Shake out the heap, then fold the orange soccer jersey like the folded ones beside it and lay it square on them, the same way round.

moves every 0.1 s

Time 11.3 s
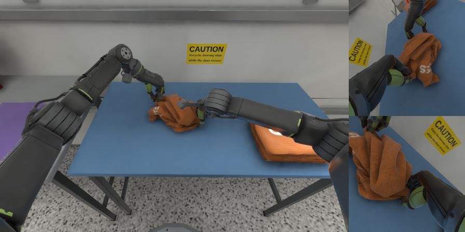C547 R528624360500600500501500600029t515522625i521567625m504567625r488568622l472574610e596575299 L481611380500600500401500483000t515461626i522448626m504450626r487450622l472447609e429572310 E500547

Rt500506500i500495500m500495500r500495500l500496500 Lt503472488i498517493m501507496
Rt500506500i500495500m500495500r500495500l500496500 Lt505460478i497524489m501510494
Rt500506500i500494500m500495500r500495500l500495500 Lt506458477i498526488m501511494r500501500
Rt500506500i500494500m500495500r500495500l500495500
Rt499506500i500494500m500495500r500495500l500494500
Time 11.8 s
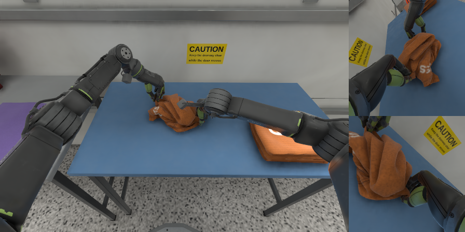C547 R528624360500600500501500600014t516530625i521559626m504559625r488560622l472567610e596575299 L481611380500600500401500483000t515460625i521449626m506450626r488453622l472451609e429572310 E500547

Rt499506500i500494500m500495500r500495500l500494500
Rt500506500i500494500m500495500r500495500l500494500
Rt500507499i500493499m500495500r500494500l500494500
Rt500508499i500492498m500495500r500494500l501494500
Rt500508499m500494500r500494500l501493499
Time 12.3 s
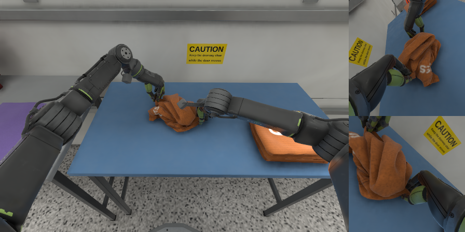C547 R528624360500600500501500600002t515535625i521553626m504552626r488552622l472558610e596575299 L481611380500600500401500483000t515460625i522449626m507450626r488453622l472451609e429572310 E500547

Rt500504499i500496499m500496499r500495500l500493499
Rt502520493i499488496m500494497l500493500
Rt504535484i497480491m501490494l500496500
Rt506544477i496475488m501488493
Ri496476488
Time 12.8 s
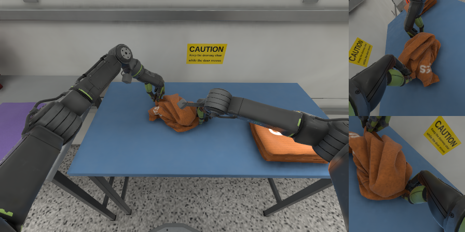C547 R528624360500600500501500600000t515537625i523551626m505550626r488547622l472549609e596575299 L481611380500600500401500483000t515460625i522449626m507450626r488453622l472451609e429572310 E500547

hold
Rt505542477
hold
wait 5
R502489499 L497489498e496492501
R505479498 L495480498500499499500
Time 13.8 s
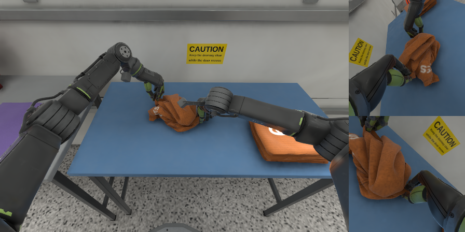C547 R529621360500600500501500600000t515538625i522552626m507551626r488547622l472549609e596574298 L480608380500600500401500483000t515460625i522449626m507450626r488453622l472451609e428571310 E500547

R506473497500499500500 L493475497500497499500
R505473497500498500500 L493476496499497500500
R505473498 L492476497500496500500
R506473499500499500500 L493477497500496500500
R506473499500498500500 L492476496500496500500
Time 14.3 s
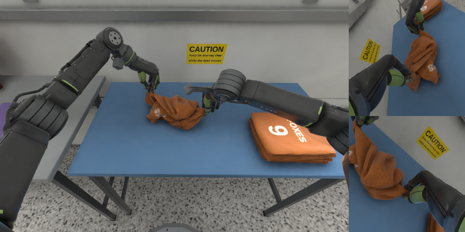C547 R532607359500600500498500600000t515538625i522552626m507551626r488547622l472549609e600567298 L477596379500600500403500476000t515460625i522449626m507450626r488453622l472451609e423566310 E500547

R506473498 L492476496500496500500
R506473498500499500500 L491477495500495500500
R506473499500498500500 L491476495500494499500
R506472500501498500500 L490476495500494499500
R506472499502498500500 L489477495500493499500
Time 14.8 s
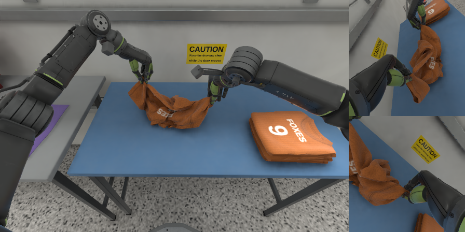C547 R536593359500600501495499600000t515538625i522552626m507551626r488547622l472549609e603561297 L472584377501600500406501466000t515460625i522449626m507450626r488453622l472451609e417562309 E500547

R506472499502498500500 L490476494500492498500
R506472499502498500500 L489476493501492497500
R506472499503498500500 L488476492502492497500e483494493
R506472499504497500500 L488476492502491497500e482492492
R506472499504497501500 L488475492502490496500
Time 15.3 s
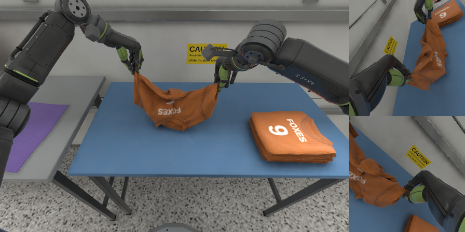C547 R539578359500600507491493599000t515538625i522552626m507551626r488547622l472549609e605554296 L466571374506600503413507452000t515460625i522449626m507450626r488453622l472451609e408559305 E500547

R507472499504497501500 L488476492502489496500
R507471499505497501500 L487476491502488496500
R506471500506497500500 L486476490503488496500
R506471500506497500500 L486476490504488495500
R506472499506496501500 L486476490504487495500
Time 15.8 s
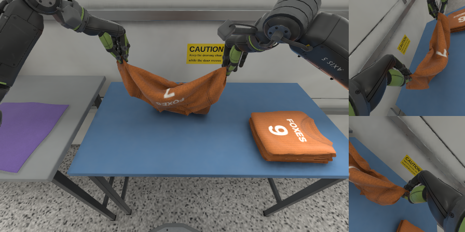C547 R542563360498599516485484598000t515538625i522552626m507551626r488547622l472549609e608549293 L459559369513598511427517434000t515460625i522449626m507450626r488453622l472451609e398557299 E500547

R507471499506496502500 L485476489504487496500
R508471500506496501500 L485476488505486496500
R507471500507496501500 L485476488505485496500
R507471500507497502500 L485476488505485496500
R507471500507496502500 L485475487506485496500
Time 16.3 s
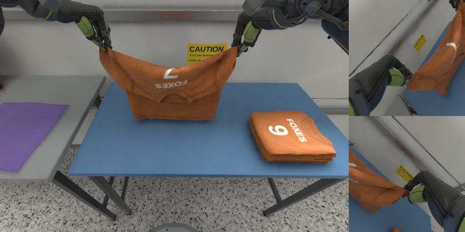C547 R546548361494596528479472594000t515538625i522552626m507551626r488547622l472549609e611546290 L451546364516596524449529419000t514460625i522449626m507450626r488453622l472451609e389555292 E500547

R507472501507496502500 L486477487506485496500
R505482500505498501500 L491486492504491498500
R502494499 L497495497
L500499500500500500500
hold
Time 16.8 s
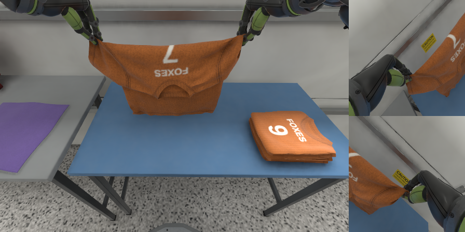C547 R548542362492594533477466591000t515538625i522552626m507551626r488547622l472549609e613544289 L447542362515594531459534415000t514460625i522449626m507450626r488453622l472451609e386553288 E500547

hold
hold
R500499498
R500499498 L500499498
R500499498 L500499498
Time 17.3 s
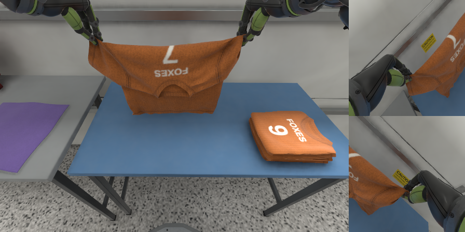C547 R547542361492594533477466591000t515538625i522552626m507551626r488547622l472549609e613544289 L447542362515594531459534415000t514460625i522449626m507450626r488453622l472451609e386553288 E500547

hold
hold
hold
hold
hold
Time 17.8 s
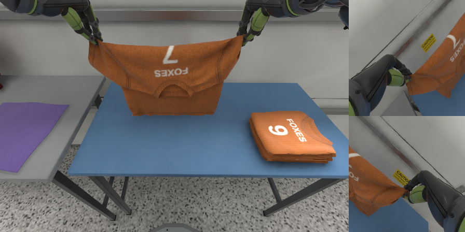C547 R547542361492594533477466591000t515538625i522552626m507551626r488547622l472549609e613544289 L447542362515594531459534415000t514460625i522449626m507450626r488453622l472451609e386553288 E500547

hold
hold
hold
hold
hold
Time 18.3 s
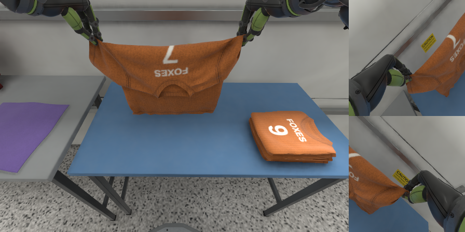C547 R547542361492594533477466591000t515538625i522552626m507551626r488547622l472549609e613544289 L447542362515594531459534415000t514460625i522449626m507450626r488453622l472451609e386553288 E500547

hold
hold
hold
hold
hold
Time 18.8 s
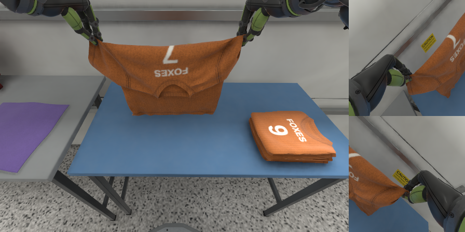C547 R547542361492594533477466591000t515538625i522552626m507551626r488547622l472549609e613544289 L447542362515594531459534415000t514460625i522449626m507450626r488453622l472451609e386553288 E500547

hold
hold
hold
hold
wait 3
R499499480499499500500 L501499480499498501500
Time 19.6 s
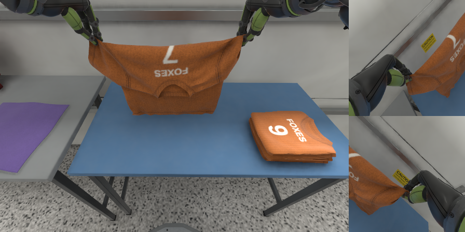C547 R547542361492594533477466591000t515538625i522552626m507551626r488547622l472549609e613544289 L447542362515594531459534415000t514460625i522449626m507450626r488453622l472451609e386553288 E500547

R498501461497499499500 L502500461497497502500e487496485
R499501457497500499500 L503501457497498502500e487495484
R499503464496500499500 L502504464496498501500
R499506474 L502507474496498501500
R499508481497500500500 L502508482497498501500
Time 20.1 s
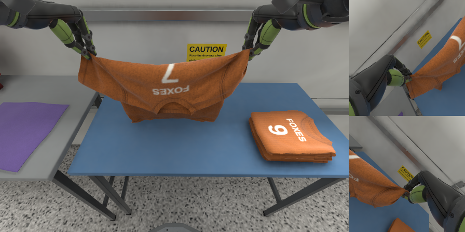C547 R546544343493596528476471593000t515538625i521552626m507550626r488547622l472549609e617544284 L448544344511596526462529412000t514460625i522449626m507450626r488453622l472451609e380552282 E500547

R499509487497500500500 L502509487498499501500
R500509492 L501509491499499501500
R500512500 L500512500499498500500
R500516508 L500516508499498500500
R500521518 L500521518500498500500
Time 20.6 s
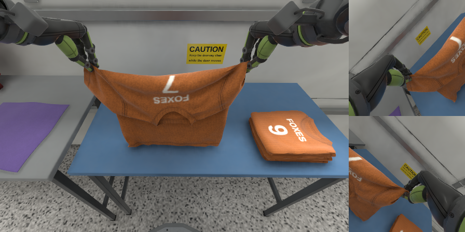C547 R546551341493596525476474593000t515538625i521552626m507550626r488547622l472549609e619546282 L448551342510597524465526410000t514460625i522449626m507450626r488453622l472451609e379554280 E500547

R500525525 L500525524500498500500
R500527527 L500527527
R500528528 L500528528
R500529528 L500530528501499500500
R500531528 L500531528
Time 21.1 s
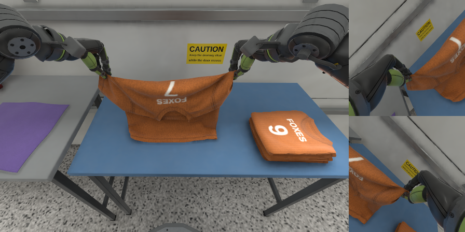C547 R546566356493597525476474593000t515538625i521552626m507550626r488547622l472549609e617554285 L449566357509597524467526409000t514460625i522449626m507450626r488453622l472451609e382561282 E500547

R500533529502500500500 L500533529502500500500
R500535531 L500535531
R501535532503500501500 L500536531502500499500e509516506
R500535531 L500535531503500499500e509514506
R500534530503500501500 L500534531
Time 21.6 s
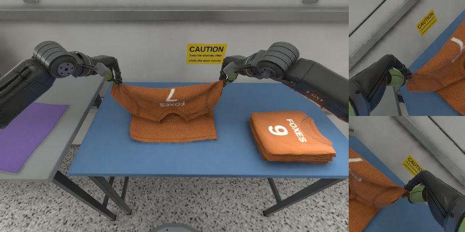C547 R546586373493596527476472593000t515538625i521552626m507550626r488547622l472549609e612563288 L449586374510596527467528410000t514460625i522449626m507450626r488453622l472451609e386570285 E500547

R500531529503500501500 L500531529503499499500
R501529528503500501500 L500529527503500499500
R500526526 L500526526503500500500
R500524525502500500500 L500524525
R500522524503500501500 L500523524502500499500
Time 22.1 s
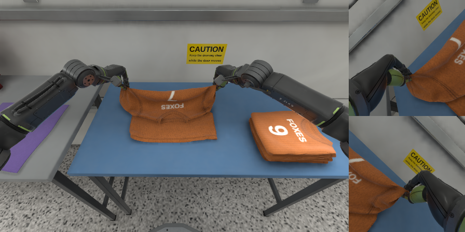C547 R546602389492595531475468592000t515538625i521552626m507550626r488547622l472549609e605571293 L449602389511595530467532411000t514460625i522449626m507450626r488453622l472451609e394577291 E500547

R500521524 L499522523503500499500
R500521523502501501500 L499521523
R500520522503501500500 L500519522502499499500
R500519521503500500500 L501518521503499499500
R500517521 L500517520
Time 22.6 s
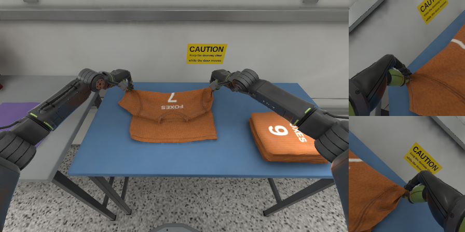C547 R546614402491593534476464590000t515538625i521552626m507551626r488547622l472549609e597575298 L449614402512593533468536412000t514460625i522449626m507450626r488453622l472451609e403581296 E500547

R500514518502500501500 L500515518502500500500
R500507511 L500508511
L500501503
R501498499
hold
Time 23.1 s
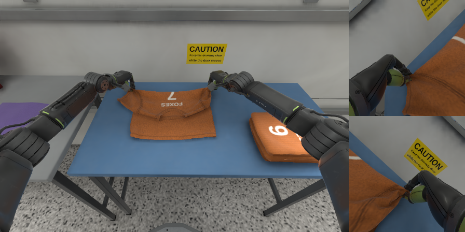C547 R547618407490593536476463590000t515538625i521552626m507551626r488547622l472549609e592576300 L449618408513593535468537413000t514460625i522449626m507450626r488453622l472451609e408582299 E500547

hold
R500499499
R500499499501500500500
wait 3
L500499499
Rt504536481i497480490m498491494r499503500l499503501 Lt505465481i497520491m498508495r500497500l500497500
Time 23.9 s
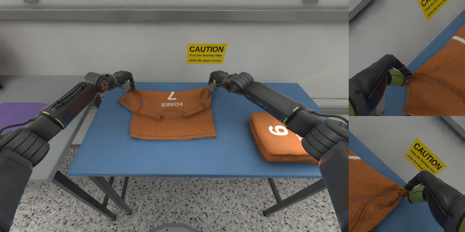C547 R547618407490593537476462589000t515538625i522552626m507551626r488547622l472549609e592577300 L449618408512593535468537413000t514460625i522449626m507450626r488453622l472451609e408582299 E500547

R500500499t502514493i499497497m498504498r499513501l498510501 L501500499t503487493i499502497m497494498r499489501l498489501
Rt500489499i499515499m498515499r499526502l499521501 Lt501513499i499484500m498483500r499480501l499478501
R501500499t500480500i499520499m500518500r500523500l501523500 Lt501521500i499479499m499478501r500480500l501477500
R502500499t500477500i499520499m500517500r501515499l502516499 Lt501525501i499478499m500482501r501487499
Rt500487500i500511500m500511500r501505498l501508499 Lt500514500i500489500r501491499
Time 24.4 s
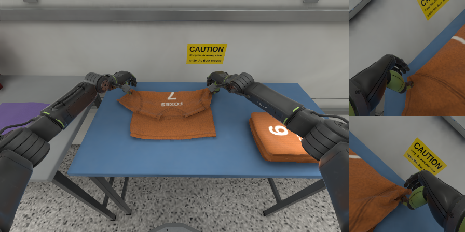C547 R547619407490593537476462589036t515521624i521573625m504570625r487573622l472574610e592577300 L449618408512593535468537413037t515479625i521427625m504428626r487431622l472425610e408582299 E500547

R502499498t500497500i500503500m500505500 Lt500504499i500497500m500497499
R503498499 Lt500499500r500496500
R503496499i500499500 L500497499
R503493499 L499494499
R503489499 L499489499
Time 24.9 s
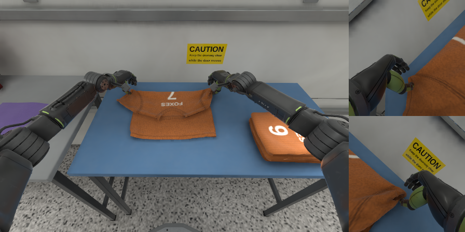C547 R549617407490593537476462589039t515520624i521574625m504574625r487573622l472576609e593576300 L449617408512593535468537413039t515480624i521426625m504426625r488426622l473425610e408582299 E500547

R504485499 L498485499
R504481498 L497481499
R504479498 L497478499
R505477499 L496476498e495488502
R505476499 L496477498e495488502
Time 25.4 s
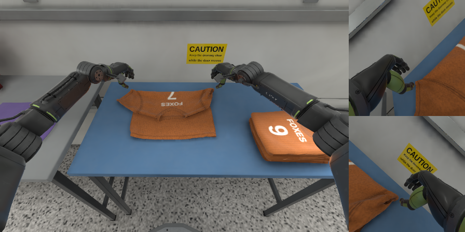C547 R551607407490592537476462589039t515520624i521574625m504574625r487574622l472576609e596572300 L447607408512593535468537413039t515480624i521426625m504426625r488426622l473425610e406577299 E500547

R503484499 L498485499
L500494499
hold
hold
hold
hold
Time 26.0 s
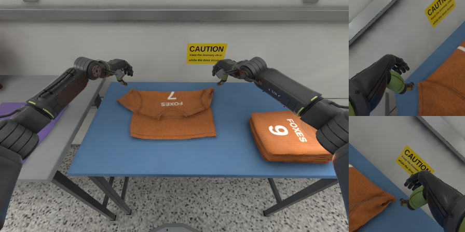C547 R552604407490593537476462589039t515520624i521574625m504574625r487574622l472576609e597570300 L447604408512593535468537413039t515480624i521426625m504426625r488426622l473425610e405575299 E500547

R497496485498501499500 L503496485499498500500
R494494472496503499500 L507494472497496501500
R492492466495504499500 L509493466496496501500
R492494467495503499500 L509494467495496501500
R492496468495503499500 L509496469495496501500
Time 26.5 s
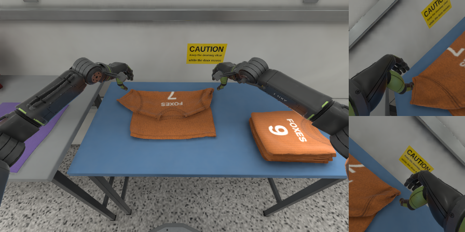C547 R549602395493595531480468593038t515520624i521574625m504574625r487574622l472576609e603569296 L450602395509595531473532409039t515480624i521426625m504426625r488426622l473425610e398576294 E500547

R492497469495503499500 L509497470495496501500
R493497469495503499500 L508498469495496501500
R493498470495503499500 L508498469496495501500
R493499470494503499500 L508498470496495501500
R493499471495503499500 L509499471495496501500e495498496
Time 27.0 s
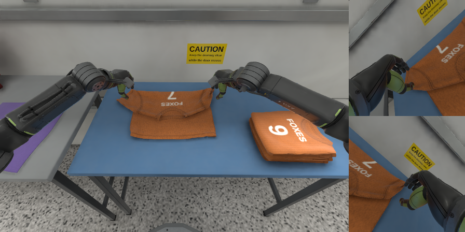C547 R545602378496597523485477596038t515520624i521574625m504574625r487574622l472576609e607568292 L454601379505597524481525405039t515480624i521426625m504426625r488426622l473425610e394577290 E500547

R493500471495503499500 L508501471495496501500e496497497
R493502471495504499500 L507502472495496501500e497499497
R493505472495504499500 L507505472495496500500e498502497
R494508472495503500500 L508508472495495500500
R494512473495503500500 L507511473495495501500
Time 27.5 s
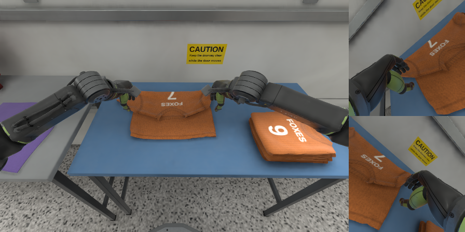C547 R541604363499599515492485599038t515520624i521574625m504574625r487574622l472576609e609569291 L458604363503599516489516402039t515480624i521426625m504426625r488426622l473425610e392578288 E500547

R494513473496504500500 L507513473496496501500
R494515474496504499500 L507516473496496500500
R494517474496503499500 L506517474496496500500
R493519474495503500500 L506519475495496500500
R495518476496504500500 L506519477496496500500
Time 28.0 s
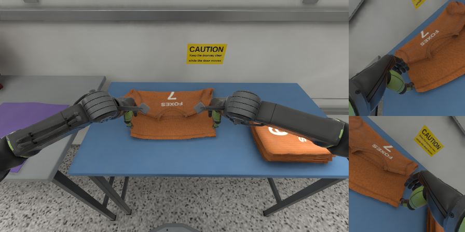C547 R538613348500600507499493600038t515520624i521574625m504574625r487574622l472576609e609573290 L461613349501600508497508400039t515480624i521426625m504426625r488426622l473425610e392583286 E500547

R497511485 L504511485497497500500
L502503494
hold
hold
R500499499
